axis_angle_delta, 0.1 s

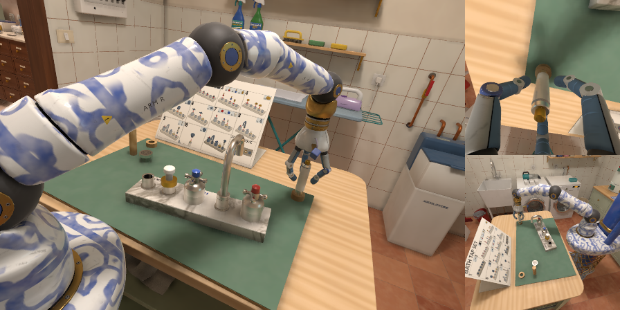R 634 -290 92, 6 -3 -100, 28 96 -1, 45, tips 0 -31 147, 26 15 147, -27 16 147. Base. Camera -48 -334 440, 84 33 -44, 42 -90 13

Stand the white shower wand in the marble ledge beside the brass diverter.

position: 0.2 0.0 -2.0; rotation: 0.70 -0.71 0.00 0.5; thumb: 0.0 0.0 0.1; index: 0.0 0.0 0.0; middle: 0.0 0.0 0.0
